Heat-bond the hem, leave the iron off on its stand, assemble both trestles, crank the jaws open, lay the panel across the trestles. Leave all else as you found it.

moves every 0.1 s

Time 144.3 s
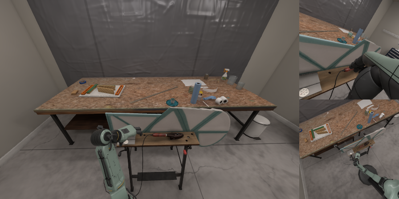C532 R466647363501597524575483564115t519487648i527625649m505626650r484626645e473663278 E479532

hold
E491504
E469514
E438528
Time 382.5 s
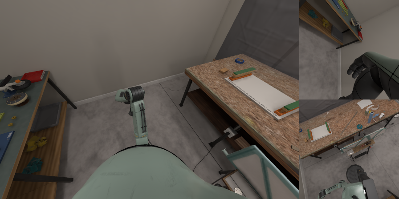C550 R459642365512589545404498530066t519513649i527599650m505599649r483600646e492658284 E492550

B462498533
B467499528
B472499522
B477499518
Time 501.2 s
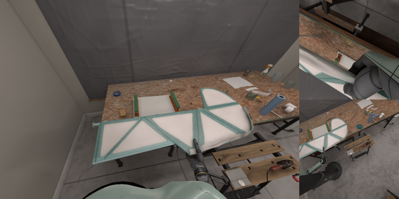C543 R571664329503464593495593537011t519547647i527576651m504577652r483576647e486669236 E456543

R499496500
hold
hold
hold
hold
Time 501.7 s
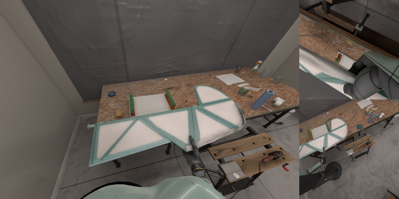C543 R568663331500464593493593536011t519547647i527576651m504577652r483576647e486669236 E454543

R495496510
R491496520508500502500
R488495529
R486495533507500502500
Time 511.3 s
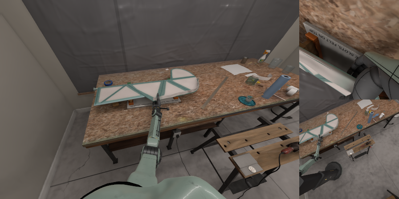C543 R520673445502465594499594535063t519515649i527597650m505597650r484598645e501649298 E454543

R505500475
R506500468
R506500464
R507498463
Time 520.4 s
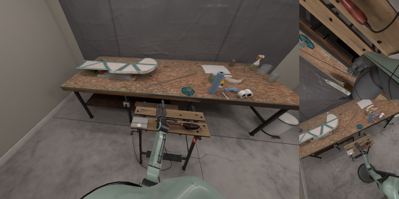C543 R527661409502464593499593536071t519511649i527601650m505602650r484602645e498666264 E454543

R501500501 B532500454
R501501501 B538499444
B543499437
B546498435
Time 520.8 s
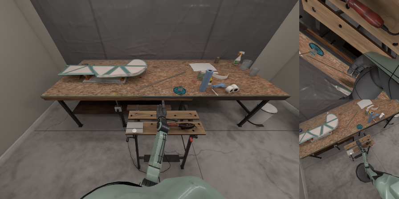C543 R528661409502464593499593536071t519511649i527601650m505602650r484602645e498666263 E454543

B547498433
R501500500 B545498436
R501500500 B541498441
B535498449
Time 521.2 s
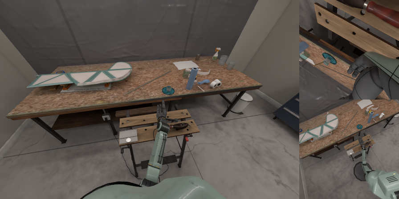C543 R529661408502464593499593536071t519511649i527601650m505602650r484602645e499666263 E454543

B527498459
R500499499 B519499471
B510499485
R499499499
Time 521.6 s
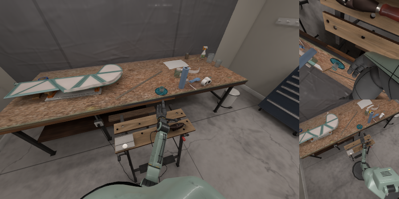C543 R528661408502464593499593536071t519511649i527601650m505602650r484602645e499666263 E454543

R499499499
hold
hold
hold
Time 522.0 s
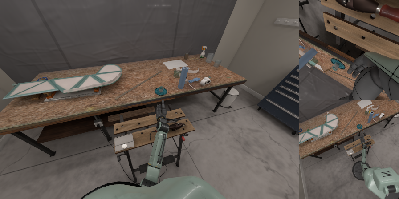C543 R528661409502464593499593536071t519511649i527601650m505602650r484602645e498666263 E454543

hold
hold
B500500500
E500510
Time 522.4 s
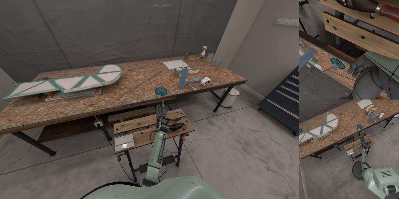C543 R528661409502464593499593536071t519511649i527601650m505602650r484602645e498666263 E454543

E501531
E503550
E503552
E502536
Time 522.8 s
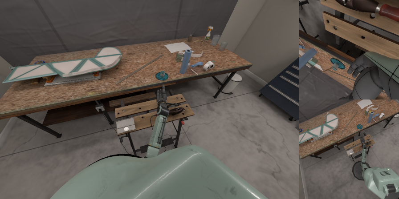C552 R529658411503464593499593536071t519511649i527601650m505602650r484602645e499662265 E455552

hold
hold
hold
hold
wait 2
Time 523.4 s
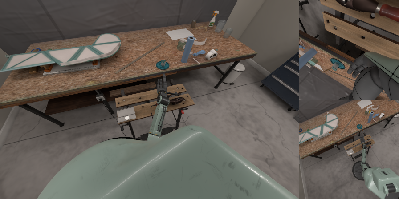C556 R530656412503464593499593536071t519511649i527601650m505602650r484602645e499661266 E455556

R502501499499499497500
R504502497498497493500t500499500i500501500m500501500r500501500
R506502495497495488500
R508503494497494485500i500501500m500501500r500501500
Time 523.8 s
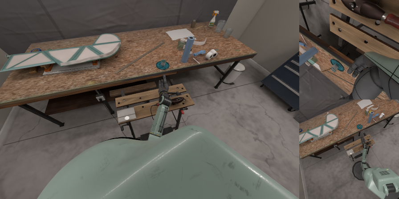C556 R531657410493468594510594533073t519510649i527602650m505602650r484603645e499661266 E455556

R509504494496494484500i500501500
R509504494496494484500t500499500i500501500m500501500r500501500
R509503494496493484500i500501500
R509503494496492483500t500498500i500501500m500501500r500501500
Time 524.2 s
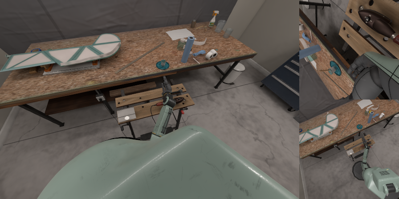C556 R535660407476478594530591529074t519509649i527603650m505603650r484604645e501661266 E455556

R509503494497492483500m500501500r500501500
R509503494497492484500i500501500m500501500r500501500
R509503494497492485500i500501500m500501500r500501500
R508503495497491485500t500499499i500501500m500501500r500501500
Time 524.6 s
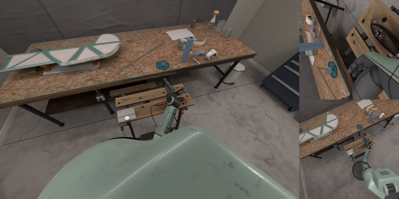C556 R538661405460490591547583530077t519508649i527604650m505604650r484605645e504661266 E455556

R509503494497491484500i500501500m500501500r500501500
R509503494497491484500t500499500i500501500m500501500r500501500
R508502495498491485500t500499500i500501500m500501500r500501500
R508502495498490485500
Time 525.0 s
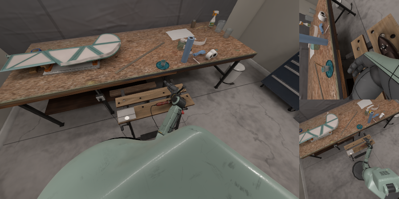C556 R541663402447504584561571535079t519507649i527605650m505605650r484606645e507660268 E455556

R509503495497490485500t500499500i500501500m500501500r500501500
R508503495498490485500i500501500m500501500r500501500
R508503495498490485500t500499500i500501500m500501500r500501500
R508503495498489486500t500499500i500501500m500501500r500501500
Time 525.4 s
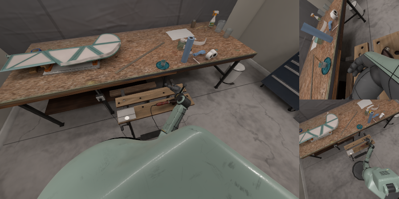C556 R544666399437521575570557543081t519506649i527606650m505606650r484607645e510658270 E455556

R508503495498489486500i500501500m500501500r500501500
R508502495499489486500t500499500i500501500m500501500r500501500
R507503495499488486500t500499500i500501500m500501500r500501500
R507503495499488486500t500499500i500501500m500501500r500501500
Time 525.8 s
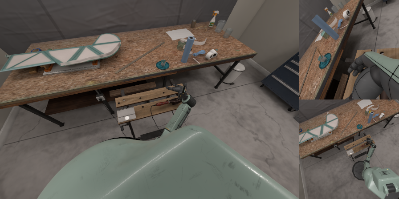C556 R547668396431536562572542555083t519505649i527607650m505607650r484608645e514657273 E455556

R507502496499488486500t500499500i500501500m500501500r500501500
R507503495499488486500t500499500i500501500m500501500r500501500
R507502495500488486500t500499500i500501500m500501500r500501500
R507503495500488487500t500499500i500501500m500501500r500501500
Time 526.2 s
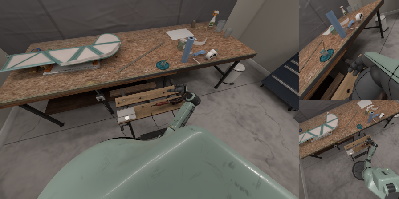C556 R550670394430551549568528568085t519504649i527608650m505608650r484609645e518655276 E455556

R507503495500488487500t500498500i500501500m500501500r500501500
R507502496501487487500i500501500m500501500r500501500
R506503495501487487500i500501500m500501500r500501500
R506503495501487487500t500499500i500501500m500502500r500501500
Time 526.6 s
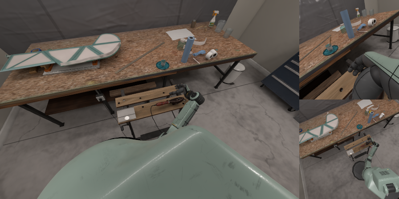C556 R553671391433565536557514581087t519503649i527609650m505609650r484610645e522652279 E455556

R506503495501487488500i500501500m500501500r500501500
R506503495501487488500t500499500i500501500m500501500r500501500
R506503495502486488500
R506504495502486488500
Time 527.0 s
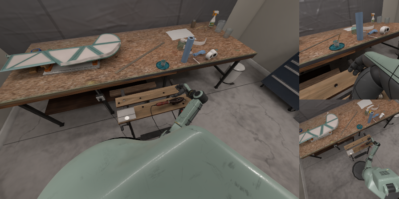C556 R556674388440576525540503591089t519502649i527610650m505610650r484611645e526650281 E455556

R506503495502487488500
R506503495502487488500
R505504495503486489500
R505504494503486489500
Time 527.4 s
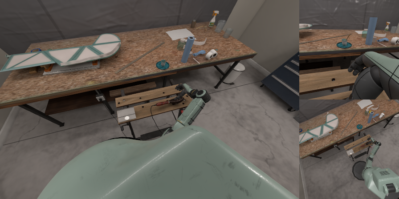C556 R559676386450585516520493598089t519502649i527610650m505610650r484611645e529648283 E455556

R506503494503486489500
R506503494503486489500
R505504494504486489500
R505504494504486489500
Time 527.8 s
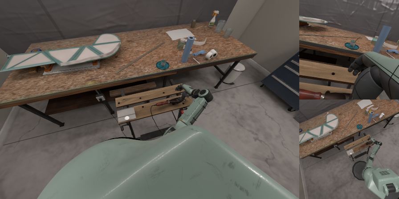C556 R562678383462592512497486599089t519502649i527610650m505610650r484611645e531646284 E455556

R505504494504486489500
R505503494504486490500
R505504494505486490500
R505504494505486490500
